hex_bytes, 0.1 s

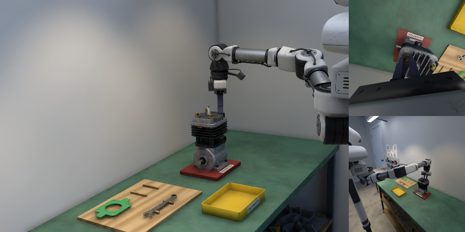R 158 431 1771, -1 100 0, -6 0 -100, 12. Base. Camera 680, -1 25 97, 100 6 0

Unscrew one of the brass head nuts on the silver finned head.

8008008007FD7FF6AEFFD800800800
